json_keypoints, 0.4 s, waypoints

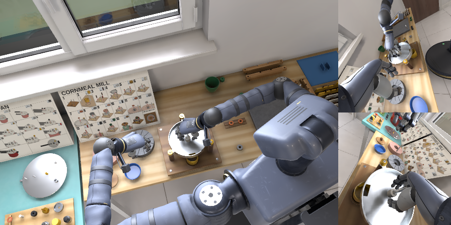R 423 118 103, 0 0 -100, 57 82 0, 33, tips 15 23 124, 24 71 125, 6 71 125, -10 41 64, -22 40 58. L 421 339 212, 0 0 -100, -18 98 0, 36, tips 15 -21 124, 24 -72 126, 6 -72 125, -10 -40 66, -21 -39 59. Base. Camera -47 341 1307, 46 -15 -88, -46 -88 -9
{"right": {"points": [422.5, 118.3, 222.5, 407.8, 96.7, 102.5, 437.8, 139.9, 102.6], "thumb": [14.9, 23.2, 123.7], "index": [24.0, 70.8, 125.0], "middle": [6.4, 70.9, 124.9], "ring": [-10.1, 41.0, 63.7], "little": [-21.7, 39.5, 58.3]}, "left": {"points": [420.8, 339.4, 331.9, 415.9, 366.4, 211.8, 425.8, 311.5, 212.1], "thumb": [14.7, -21.3, 124.4], "index": [23.8, -72.1, 125.9], "middle": [6.4, -72.0, 125.3], "ring": [-9.9, -40.3, 65.9], "little": [-21.2, -39.2, 59.4]}, "base": [0.0, 0.0, 0.000]}

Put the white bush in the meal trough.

{"right": {"points": [423.1, 117.5, 267.1, 408.1, 96.0, 147.1, 438.2, 139.4, 147.2], "thumb": [15.1, 23.3, 123.8], "index": [24.0, 70.9, 125.0], "middle": [6.4, 70.6, 124.9], "ring": [-10.1, 39.9, 65.9], "little": [-21.4, 39.5, 58.5]}, "left": {"points": [420.7, 337.3, 332.6, 415.8, 364.4, 212.5, 425.7, 309.4, 212.7], "thumb": [14.5, -21.6, 124.4], "index": [23.7, -72.2, 125.8], "middle": [6.6, -71.8, 125.6], "ring": [-9.9, -40.3, 66.1], "little": [-20.9, -39.2, 59.3]}}
